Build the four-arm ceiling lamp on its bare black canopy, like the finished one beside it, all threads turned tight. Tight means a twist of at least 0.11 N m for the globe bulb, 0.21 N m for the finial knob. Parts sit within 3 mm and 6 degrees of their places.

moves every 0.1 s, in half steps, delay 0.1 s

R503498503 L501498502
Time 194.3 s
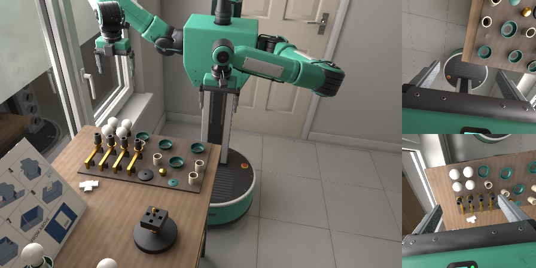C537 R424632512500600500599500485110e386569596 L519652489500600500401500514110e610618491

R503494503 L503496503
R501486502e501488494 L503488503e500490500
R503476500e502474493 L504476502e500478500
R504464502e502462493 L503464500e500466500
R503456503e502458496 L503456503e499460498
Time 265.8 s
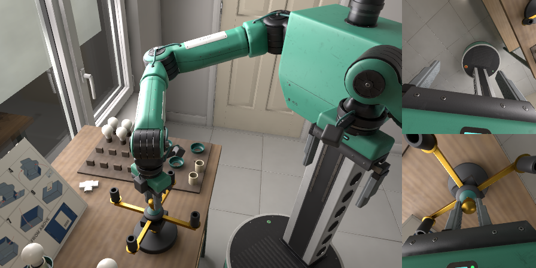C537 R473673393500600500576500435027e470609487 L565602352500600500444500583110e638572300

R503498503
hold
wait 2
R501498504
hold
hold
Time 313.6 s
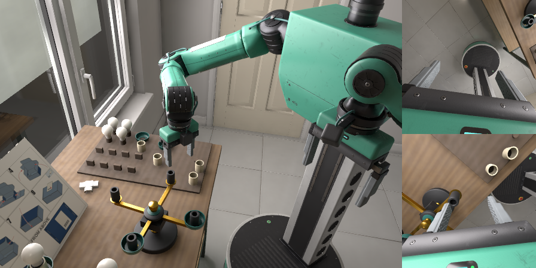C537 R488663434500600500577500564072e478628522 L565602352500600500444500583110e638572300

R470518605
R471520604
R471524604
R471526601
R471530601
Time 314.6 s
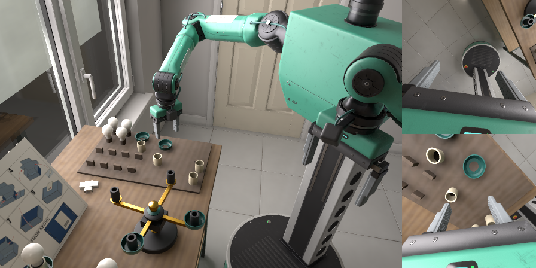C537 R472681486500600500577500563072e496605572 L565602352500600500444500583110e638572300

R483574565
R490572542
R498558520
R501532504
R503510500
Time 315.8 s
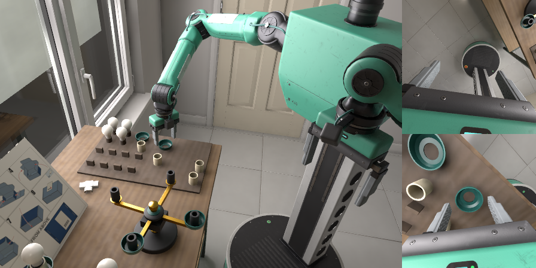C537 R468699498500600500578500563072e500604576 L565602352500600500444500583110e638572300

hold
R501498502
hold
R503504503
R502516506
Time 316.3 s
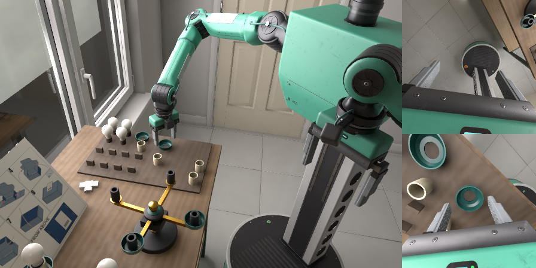C537 R468699497500600500578500563072e500603576 L565602352500600500444500583110e638572300

R504526505
R503530503
R501524502
R502514499
hold
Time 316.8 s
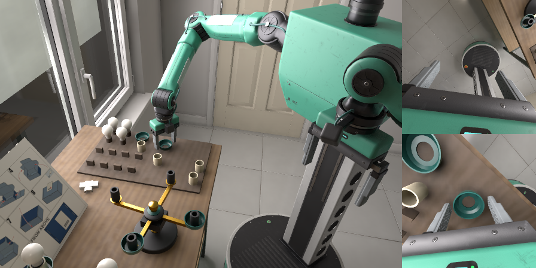C537 R468705498500600500578500563072e500606575 L565602352500600500444500583110e638572300

R503500500
R501498502501500502481
hold
hold
R503498500
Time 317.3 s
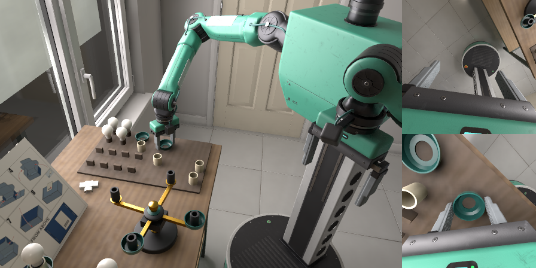C537 R468706498500600501578500563057e499607575 L565602352500600500444500583110e638572300

R502494499
R501474492500500500495
R495452478
R489438452
R483434429
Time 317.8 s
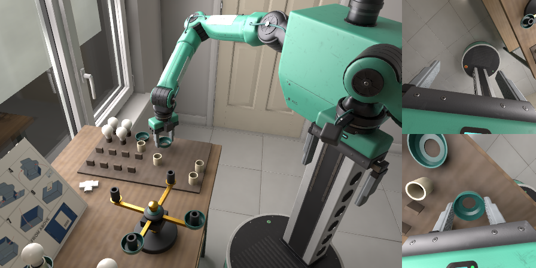C537 R468699495500600501578500563057e499606575 L565602352500600500444500583110e638572300

R478438412500502500500
R475444407
R477450405
R477452405
R477454405
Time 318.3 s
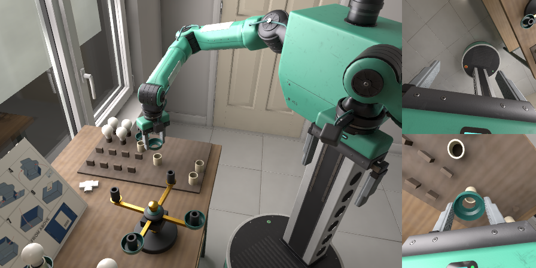C537 R461684472500600501578500563057e491615562 L565602352500600500444500583110e638572300

R476456404
R476460404498502501500
R476462401
R474462402e465508400
R474462402500500500500
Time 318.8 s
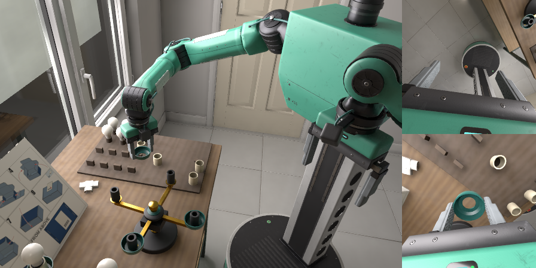C537 R454674446500600500578500562057e481623539 L565602352500600500444500583110e638572300

R474464402
R476468401
R475470399498502501500
R475474399
R474482405
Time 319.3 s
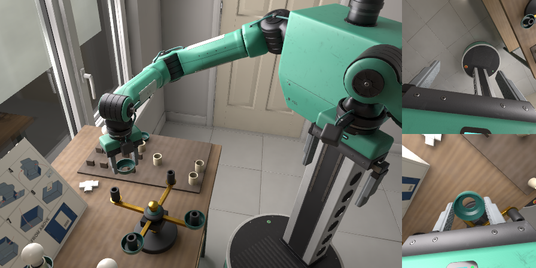C537 R447665419500600501579499561057e474622511 L565602352500600500444500583110e638572300

R479492417
R486506445
R493518472
R496516493
hold
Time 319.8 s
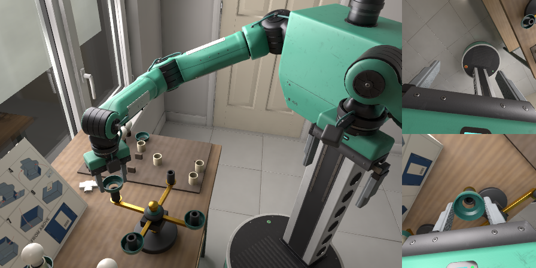C537 R443666403500600501579500561057e473621492 L565603352500600500444500583110e638572300

hold
hold
hold
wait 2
R501498504
hold
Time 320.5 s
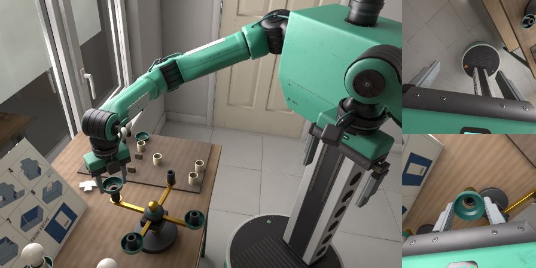C537 R443666403500600500579500561057e474621492 L565602352500600500444500583110e638572300

hold
hold
R503500503
R505504503
R505510503
R503514503
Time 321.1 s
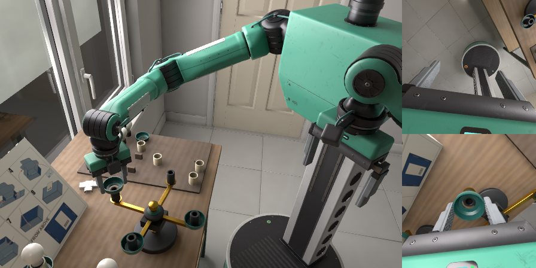C537 R443667403500600500579500561057e474621492 L565602352500600500444500583110e638572300

R503524503
R503532503
R503536503
R503534503
R501526502
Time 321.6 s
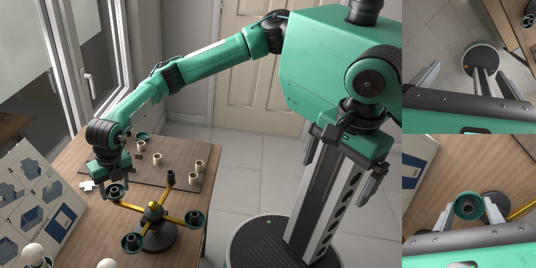C537 R443675403500600500579500561057e475624492 L565602352500600500444500583110e638572300

R501514502
hold
R501500504
hold
hold
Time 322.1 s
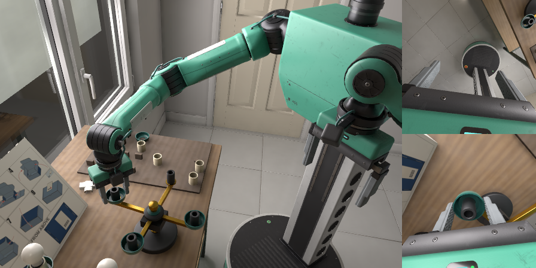C537 R443678403500600500579500561057e476626492 L565602352500600500444500583110e638572300

R501498502500500500511
hold
hold
hold
R501494504
R502470509
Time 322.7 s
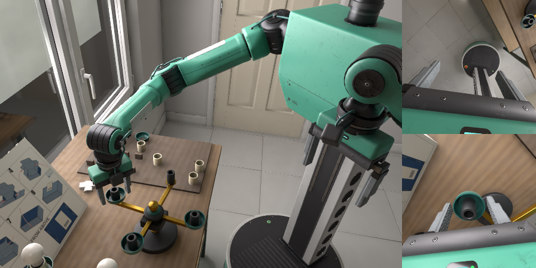C537 R443678403500600500579500561068e476626492 L565602352500600500444500583110e638572300

R501446520
R501440548
R502452581500498500504
R501470605
R500488614500498500500
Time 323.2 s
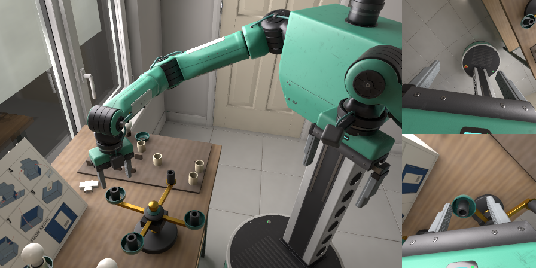C537 R443668413499600500579500562069e473622502 L565603352500600500444500583110e638572300

R501504618502498499500
R501510618502496499500
R501516615
R500522614500498500500
R501526615500498500500
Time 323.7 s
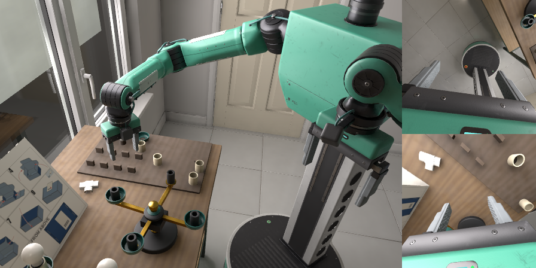C537 R443669443499600500577500564072e477620531 L565602352500600500444500583110e638572300

R501528615500496500500
R501530612
R500534611502498499500
R502536610502498499500
R500538608500498500500
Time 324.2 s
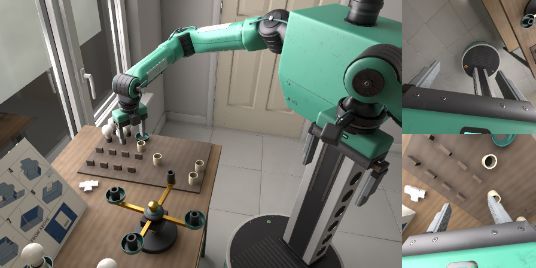C537 R443677473500600500575500566072e486614556 L565602352500600500444500583110e638572300

R500542608500498500500
R501544605500496500500
R503550601
R502552591
R502550566501498502500
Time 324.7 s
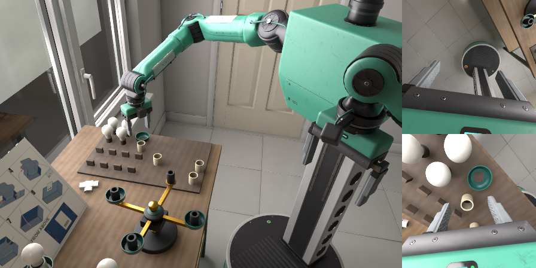C537 R442689501500600500574500568072e496605572 L565602352500600500444500583110e638572300

R501544536
R503526510
R503508503
R503498500
hold
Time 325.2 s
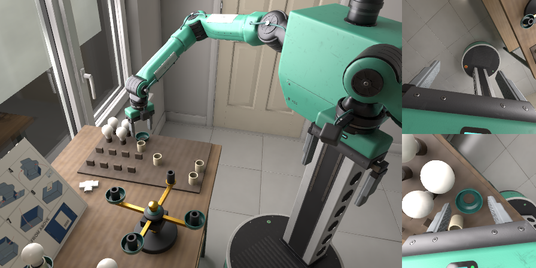C537 R442699510500600500573500568072e498605574 L565602352500600500444500583110e638572300

hold
hold
R502498496
hold
hold
R503496500
